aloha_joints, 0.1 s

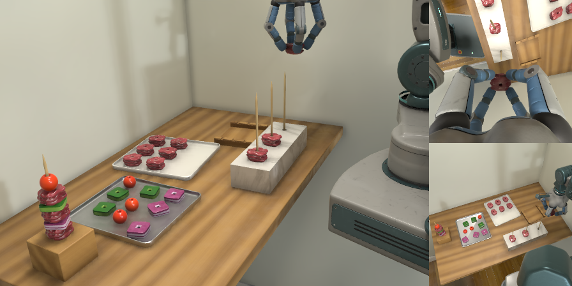R joints 63 -77 -4 97 -3 87 57, 428 -70 269, 0 0 -100, 76 -65 0, 39, tips 0 -29 158, 29 0 157, 0 30 158, -28 0 157. Torso joints 511. Base. Camera -252 828 507, 68 -62 -40, -69 -72 -5
[1.094, -1.341, -0.077, 1.697, -0.046, 1.525, 1.002, 0.24, 0.000, -0.029, 0.158, 0.029, 0.000, 0.157, 0.000, 0.030, 0.158, -0.028, 0.000, 0.157, 0.511, 0.000, 0.000, 0.000]

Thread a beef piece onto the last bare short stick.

[1.060, -1.387, -0.081, 1.752, -0.021, 1.473, 1.057, 0.15, 0.000, -0.023, 0.156, 0.024, 0.000, 0.155, 0.000, 0.021, 0.155, -0.023, 0.000, 0.155, 0.511, 0.000, 0.000, -0.001]
